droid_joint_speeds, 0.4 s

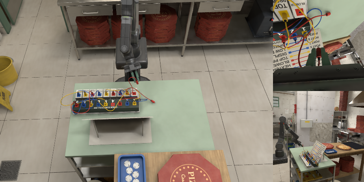R joints 8 15 121 92 21 -94, 447 33 202, 71 27 -65, -15 96 24, 13. Torso joints 537. Base. Camera 1490 17 1536, -58 1 -81, 3 100 -1

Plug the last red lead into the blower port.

[0.26, 0.53, -0.05, -0.11, 0.12, -1.05, 1.00, 0.000, 0.000, 0.000, 0.000]
